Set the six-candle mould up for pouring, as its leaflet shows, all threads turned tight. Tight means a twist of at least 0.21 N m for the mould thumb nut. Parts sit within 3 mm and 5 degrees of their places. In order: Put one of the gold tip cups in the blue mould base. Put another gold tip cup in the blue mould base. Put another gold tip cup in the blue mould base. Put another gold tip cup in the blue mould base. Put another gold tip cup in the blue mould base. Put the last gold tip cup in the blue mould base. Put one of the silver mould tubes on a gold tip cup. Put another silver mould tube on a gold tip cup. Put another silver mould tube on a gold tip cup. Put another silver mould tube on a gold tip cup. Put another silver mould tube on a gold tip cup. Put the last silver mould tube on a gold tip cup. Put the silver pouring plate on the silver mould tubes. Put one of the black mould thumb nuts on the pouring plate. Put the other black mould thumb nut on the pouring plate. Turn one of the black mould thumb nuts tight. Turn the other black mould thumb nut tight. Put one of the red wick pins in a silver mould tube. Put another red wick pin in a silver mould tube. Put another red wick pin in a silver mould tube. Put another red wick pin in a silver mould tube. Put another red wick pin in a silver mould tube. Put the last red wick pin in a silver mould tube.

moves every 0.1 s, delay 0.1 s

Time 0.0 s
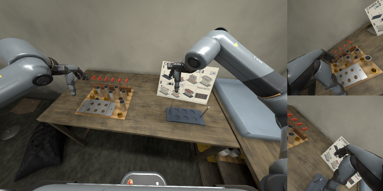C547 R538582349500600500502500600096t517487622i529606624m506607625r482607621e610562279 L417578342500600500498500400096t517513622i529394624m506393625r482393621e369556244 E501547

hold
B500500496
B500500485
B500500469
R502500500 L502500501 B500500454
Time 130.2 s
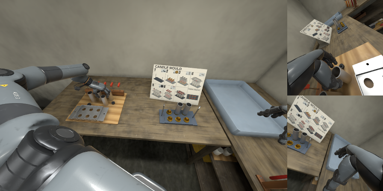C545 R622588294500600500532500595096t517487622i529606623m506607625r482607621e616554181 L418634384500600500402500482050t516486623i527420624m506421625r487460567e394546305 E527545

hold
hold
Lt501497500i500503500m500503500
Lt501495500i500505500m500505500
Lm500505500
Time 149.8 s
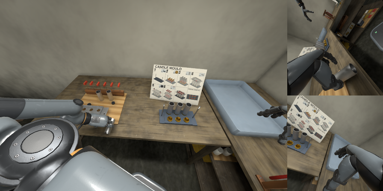C545 R622588294500600500532500595096t517487622i529606623m506607625r482607621e616554181 L438645329508591540400506507036t517489624i527418625m506456575r487460567e383531268 E527545

L500506501
L500506500
L500505500
L500505500
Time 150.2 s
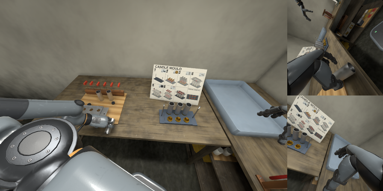C545 R622588294500600500532500595096t517487622i529606623m506607625r482607621e616554181 L438647329508591540400506507036t517489624i527418625m506456575r487460567e383532270 E527545

L500505500
L500506500
L500506500
L500505500
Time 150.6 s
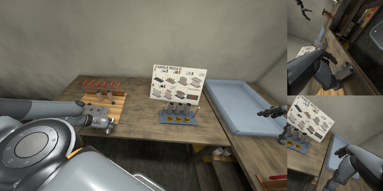C545 R622588294500600500532500595096t517487622i529606623m506607625r482607621e616554181 L438650329508591540400506507036t517489624i527418625m506456575r487460567e383534271 E527545

L500505500
L500505500
L500506499
L500506499
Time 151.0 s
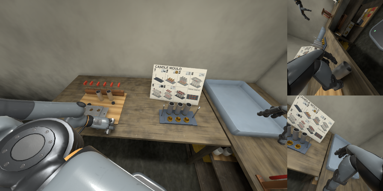C545 R622588294500600500532500595096t517487622i529606623m506607625r482607621e616554181 L438652329508591540400506507036t517489624i527418625m506456575r487460567e383535273 E527545

L500505501
L500504501e501500507
hold
hold
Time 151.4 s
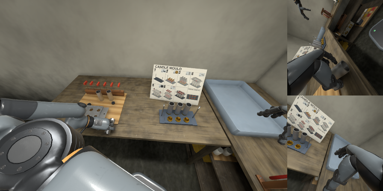C545 R622588294500600500532500595096t517487622i529606623m506607625r482607621e616554181 L438654329508591540400506507036t517489624i527418625m506456575r487460567e383537275 E527545

hold
Lt500498500
Lt500494500i500505500
hold
Li500505500
Lt500497500i500505500
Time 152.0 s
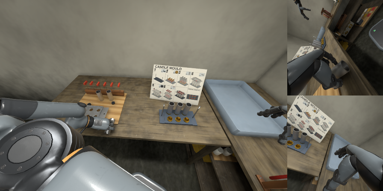C545 R622588294500600500532500595096t517487622i529606623m506607625r482607621e616554181 L438654329508591540400506507029t517485624i526422625m506456575r487460567e383536275 E527545

Lt500497500i500506500
Lt500497500i500506500
Lt500496500i500506500
Lt500496500i500506500
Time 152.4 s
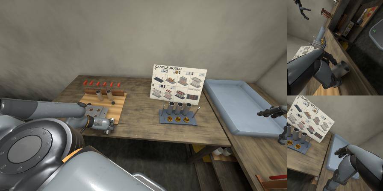C545 R622588294500600500532500595096t517487622i529606623m506607625r482607621e616554181 L438654329508591540400506507023t517481624i526428625m506456575r487460567e383536275 E527545

Lt500499500i500501500
Lt500494499i499507498m500500499r500500499
Lt501488498i499512497m500500497r500500497
Lt502484496i499517495
Lm500500497r500500497
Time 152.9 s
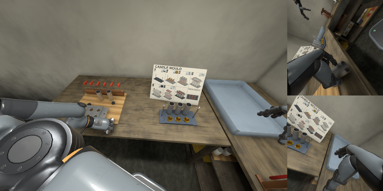C545 R622588294500600500532500595096t517487622i529606623m506607625r482607621e616554181 L438654329508591540400506507020t516480624i526431625m506456574r487460566e383536275 E527545

Lt502483496i498517495m500500497r500500497
Lm500500497r500500497
Lm500500497r500500497
hold
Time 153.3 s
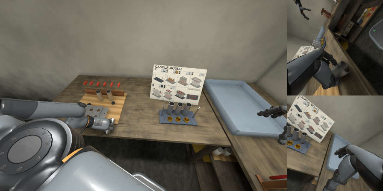C545 R622588294500600500532500595096t517487622i529606623m506607625r482607621e616554181 L438654330508591540400506507019t515479623i526431625m506456570r487460562e383536275 E527545

L500495500t504484497m500500497r500500497
L501487500e499493488
L507483501499500500500
L517483505498499499500m500500497r500499499
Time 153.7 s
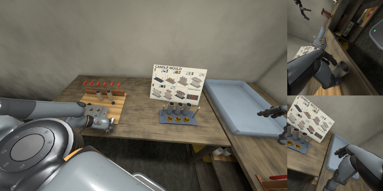C545 R622588294500600500532500595096t517487622i529606623m506607625r482607621e616554181 L438652329508591540400506507019t516479623i525431625m506456567r487460559e383535273 E527545

L522488508493498499500
L522493509487496498500
L519497508484494497500m500499499r500499499
L515498508483494497500
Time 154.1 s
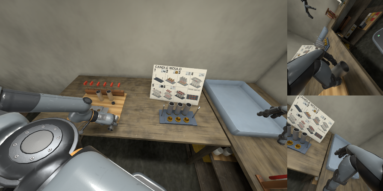C545 R622588294500600500532500595096t517487622i529606623m506607625r482607621e616554181 L446646332509595530400509502019t516479623i525431625m506456564r487459558e385531280 E527545

L513497507483494497500
L513497506483494496500
L512498506483494496500
L511498507483495497500
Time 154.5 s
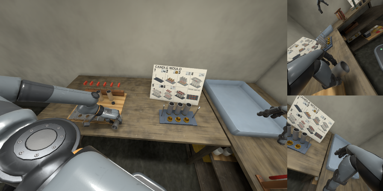C544 R622588294500600500532500595096t517487622i529606623m506607625r482607621e616554181 L453646334512599505401513490020t516479623i525431625m506455563r487458557e389532291 E527545

L510499507483495497500
L510499506483494497500
L509499505485494497500e507508516
L507499504488496498500e503510509
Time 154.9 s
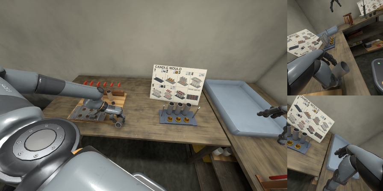C545 R622588294500600500532500595096t517487622i529606623m506607625r482607621e616554181 L458645336518596480403513478020t516479623i525431625m506455563r487458557e393534300 E527545

L505500503490497498500e501511506
L506499504490496498500e500512505
L508499504486495498500e501516507
L510500505484495497500e502519508
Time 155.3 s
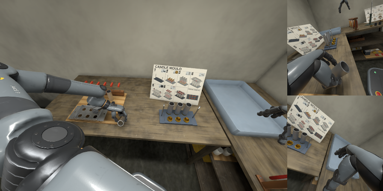C545 R622588294500600500532500595096t517487622i529606623m506607625r482607621e616554181 L461644337522591465405512470020t516479623i525431625m506455563r487458557e394539303 E527545

L511500506484494496500e502522508
L510499506483494497500e502522507
L510499506483494497500e503522507
L511500505484494497500e503522507
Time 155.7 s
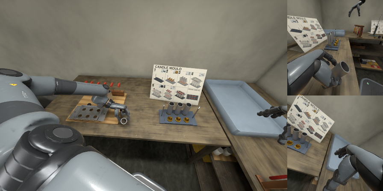C545 R622588294500600500532500595096t517487622i529606623m506607625r482607621e616554181 L466644339530578445409507460020t516479623i525431625m506455563r487458557e395548307 E527545

Re501500500 L511500505483494497500t504483497r500499500e504523505
L511500505483494497500e505523505
L511501505483494497500e506523505
L513501505483494497500e507524505
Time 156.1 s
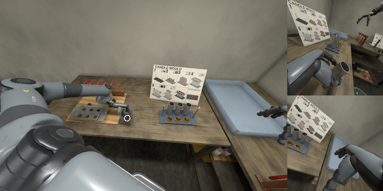C545 R622588294500600500532500595096t517487622i529606623m506607625r482607621e616555181 L471643341539560430413499451020t516479623i525431625m506455563r486457557e396558309 E527545

L514500506483494497500e506524502
L516499506484494497500e507523502
L519499507485495497500e509522503
L520500507488496497500
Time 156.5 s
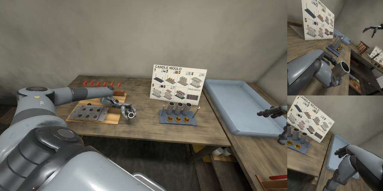C545 R622588294500600500532500595096t517487622i529606623m506607625r482607621e616554181 L478643343548538421417489445020t516479623i525431625m506455563r486457557e399568310 E527545

L517504505493497499500
L512505504
L505504501
hold
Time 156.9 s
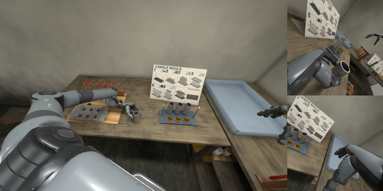C545 R622588294500600500532500595096t517487622i529606623m506607625r482607621e616554181 L485643345552527419419484443020t516479623i525431625m506455563r486457557e403574312 E527545

hold
hold
hold
L500500500e499503498
